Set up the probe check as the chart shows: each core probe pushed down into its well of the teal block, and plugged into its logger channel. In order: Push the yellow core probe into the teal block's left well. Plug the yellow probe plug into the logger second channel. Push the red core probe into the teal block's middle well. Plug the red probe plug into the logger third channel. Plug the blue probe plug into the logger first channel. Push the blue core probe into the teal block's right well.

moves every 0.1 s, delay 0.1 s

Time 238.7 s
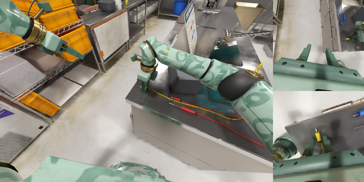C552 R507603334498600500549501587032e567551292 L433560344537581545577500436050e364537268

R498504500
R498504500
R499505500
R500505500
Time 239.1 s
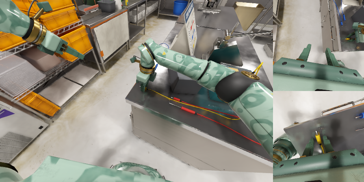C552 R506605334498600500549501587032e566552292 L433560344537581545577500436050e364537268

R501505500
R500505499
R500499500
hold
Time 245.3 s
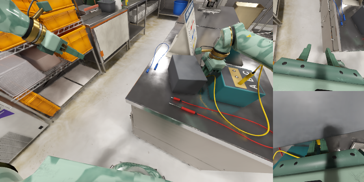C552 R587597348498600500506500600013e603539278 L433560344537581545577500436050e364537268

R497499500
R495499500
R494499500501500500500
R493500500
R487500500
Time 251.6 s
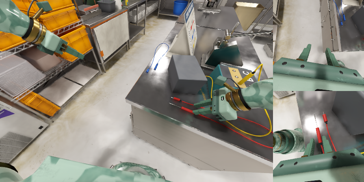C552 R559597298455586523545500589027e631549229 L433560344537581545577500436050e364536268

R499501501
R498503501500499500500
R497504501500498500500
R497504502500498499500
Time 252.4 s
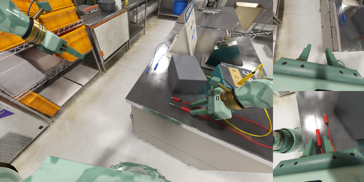C552 R558600299454587520542500591033e630551232 L433560344537581545577500436050e364536268

R498504501
R498505500
R499505500
R499504500
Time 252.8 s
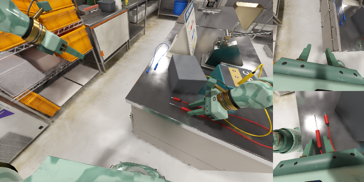C552 R556602300454587520541500591033e629552234 L433560344537581546577500436050e364536268

R498504501
R499505500
R500505500
R500505500
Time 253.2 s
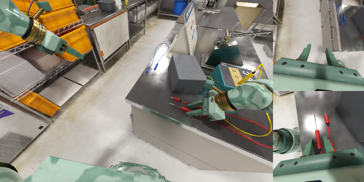C552 R556604300454587520541500591033e629553234 L433560344537581545577500436050e364536268

R500506499
R500500500
hold
hold
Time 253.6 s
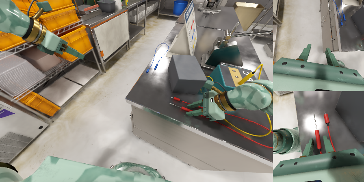C552 R556605300454587520541500591032e629553234 L433560344537581545577500436050e364536268

hold
hold
hold
R499500499500500500467
hold
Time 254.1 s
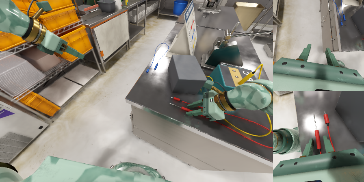C552 R556605300454587520541500591033e629553234 L433560344537581546577500436050e364536268

hold
hold
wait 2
R500496500
R500491500
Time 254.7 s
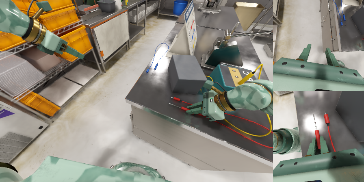C552 R556605300454587520541500591013e629553234 L433560344537581545577500436050e364536268

R500483499
R500474499
R502466499
R504460499499502501500
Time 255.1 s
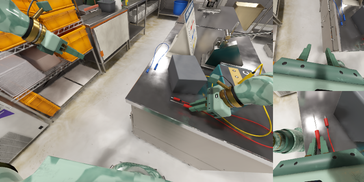C552 R556595300454587521541500591013e629551235 L433560344537581546577500436050e364536268

R506453499498504502500
R509447498497506502500
R513443499496508503500
R515441500495512505500
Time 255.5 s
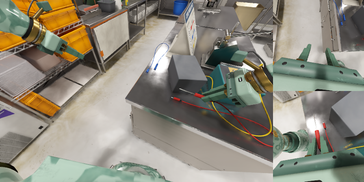C552 R560574300454586521548504588013e630544234 L433560344537581546577500436050e364536268

R517442501493516507500
R520444503491519508500
R523447504489522510500
R525453506487525511500
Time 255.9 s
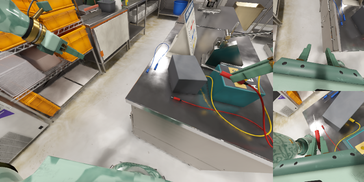C552 R568548301450583524568520571013e631537234 L433560344537581546577500436050e364537268

R526459508487526512500
R526465509486527513500
R526470509486527513500
R525474510486527513500
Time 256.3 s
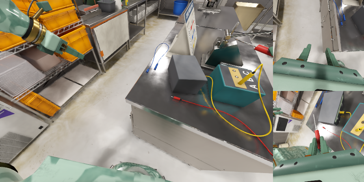C552 R578533304446579527582543539013e631532235 L433560344537581546577500436050e364536268

R525478510485527514500
R525482511484526514500
R525484511484525514500
R524486510485525515500
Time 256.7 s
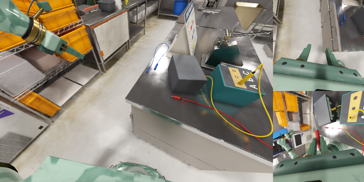C552 R589522308442574532577564493013e630530237 L433560344537581546577500436050e364536268

R523488510485525515500
R523489510484524515500
R522491511484523516500
R522493511484523516500
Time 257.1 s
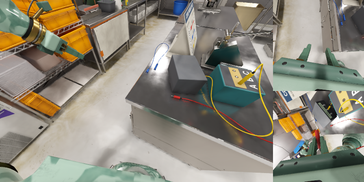C552 R601516314437568538545571446013e629528239 L433560344537581546577500436050e364536268

R522495511483523517500
R520497510483522517500
R519500510483522517500
R518503510483522518500
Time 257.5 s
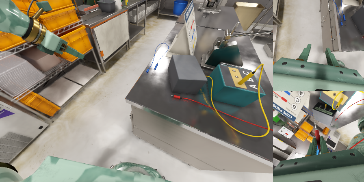C552 R611515319435562543503560420013e628527242 L433560344537581546577500436050e364536268

R516507510483521518500
R513512510482520518500
R508520510483519518500
R502530509484518518500e505521489
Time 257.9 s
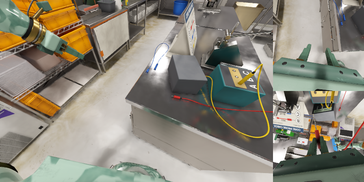C552 R617519323433556549462531413013e628529243 L433560344537581546577500436050e364536268

R497538507486515516500e506523483
R492544505489511512500
R491545503493507508500
R493540501496504505500
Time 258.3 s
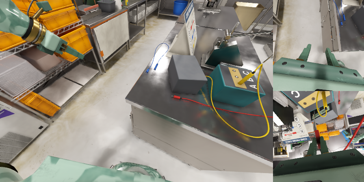C552 R615538327432551553441504420013e630539237 L433560344538581545577500436050e364536268

R496531500
R498521500
R499512499500500500500
hold
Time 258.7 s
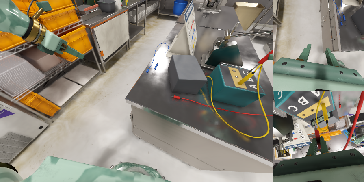C552 R614550327432550553439500421013e631545232 L433560344537581545577500436050e364536268

hold
hold
hold
hold
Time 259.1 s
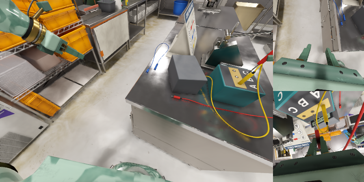C552 R614551327432550553439500421013e631545232 L433560344537581545577500436050e364536268

hold
R500500500
R499501501
R497502502
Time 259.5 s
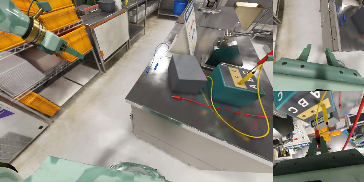C552 R614551327432550553439500421013e631545232 L433560344537581545577500436050e364536268

R497503503
R497503503
R497503502
R497503502
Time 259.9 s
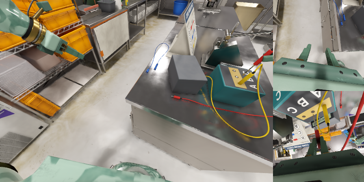C552 R612552329432550553439500421013e630546233 L433560344537581545577500436050e364536268

R497503502
R497503503
R497503503
R498504502499501501500
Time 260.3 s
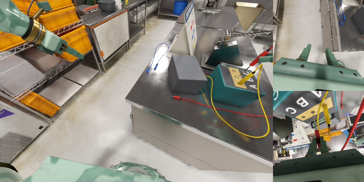C552 R611554330432550553439501421013e630547233 L433560344537581545577500436050e364536268

R499504500
R500504500500500500500
R500505500
R500505500
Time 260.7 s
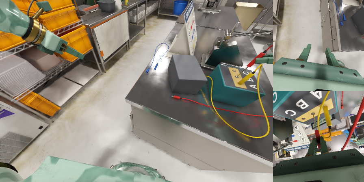C552 R611556330432550553438499421013e630547233 L433560344537581545577500436050e364536268

R500505499
R500505499
R500503499
hold
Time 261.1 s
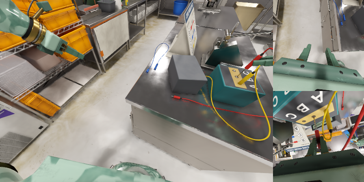C552 R611559330432550553438500421013e630548233 L433560344537581545577500436050e364536268

hold
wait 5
R501503499
R501508499
R501514499
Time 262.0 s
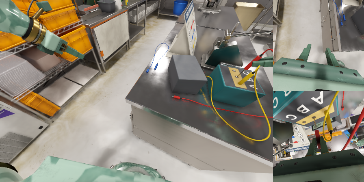C552 R611560330431550553438499421013e630548233 L433560344537581545577500436050e364536268

R501517499500500499500
R501519499
R501521500
R501524500
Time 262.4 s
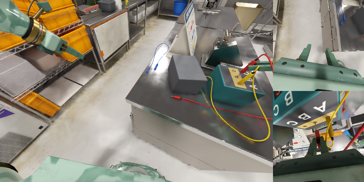C552 R611565330431548554438501421013e631550232 L433560344538581546577500436050e365537268

R501524500
R501516500
R501511499
R502507499
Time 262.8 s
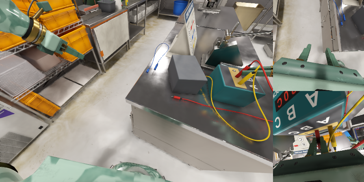C552 R611571330431549554439500421013e630552231 L433560344538581546577500436050e365537268

R502506499
R502504499
R501502499
R501501499
hold
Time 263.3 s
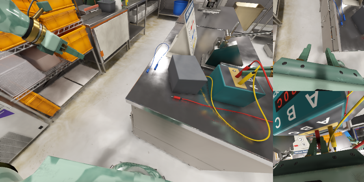C552 R611571330431549554439500421013e630552231 L433560344538581545577500436050e364537268

R502501499
hold
R500500499500500500500
hold
hold
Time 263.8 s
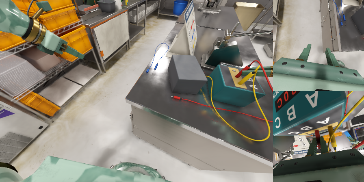C552 R611571330431549554439500421013e630552231 L433560344537581546577500436050e364536268

hold
R500500499500500500513
hold
R500499500
R500499500
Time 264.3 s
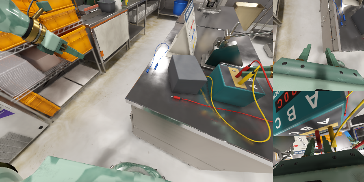C552 R611571330431549554439500421026e630552231 L433560344537581546577500436050e364536268

hold
R504497497499500499500
R508494493
R512488489
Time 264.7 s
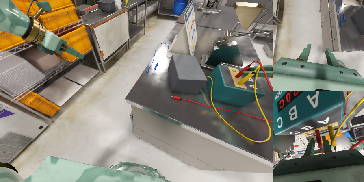C552 R612570329432550553438500421026e630552231 L433560344537581545577500436050e364536268

R517482486
R519473485501499499500
R518465485501499497500
R513458487504498493500
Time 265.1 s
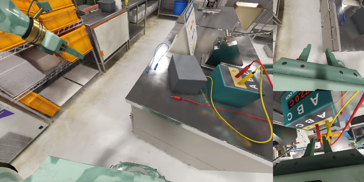C552 R620561324432550553439501421026e631547228 L433560344537581546577500436050e364536268

R507454491507496489500
R499458495511493484500
R493466498514491479500
R489474499515489475500
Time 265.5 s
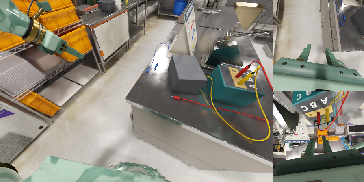C552 R622542321439556555448524418026e632541228 L433560344537581546577500436050e364536268

R486480499515488473500
R484485499514488473500
R483488499513487473500
R483490499512486473500
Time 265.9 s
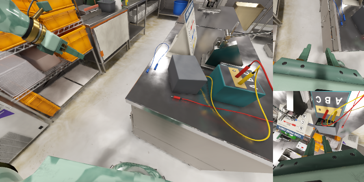C552 R616535320452565558476554419026e632537228 L433560344537581545577500436050e364536268

R483491498510485472500
R483492498509485472500
R483493499508484473500
R484494498506484473500
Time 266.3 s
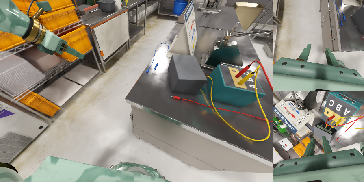C552 R608530320470574561526568431026e632535230 L433560344537581546577500436050e364536268

R484494498505484472500
R484494498503483472500
R484495499502482472500
R485496499501482472500
